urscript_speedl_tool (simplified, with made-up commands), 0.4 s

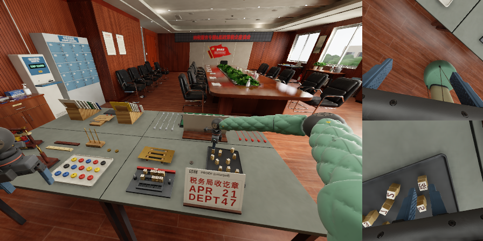R 262 662 775, 0 100 0, 36 0 93, 24. L -563 442 297, 0 100 0, 96 0 28, 110. Camera 735, 0 48 88, 100 0 0

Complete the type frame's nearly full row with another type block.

right: speedl(in_tool([0.002, 0.002, 0.060, 0.00, 0.00, 0.02]), a=5)
right: rq_move(199)
left: speedl(in_tool([0.001, 0.000, 0.000, 0.00, 0.00, 0.00]), a=5)
left: rq_move(0)
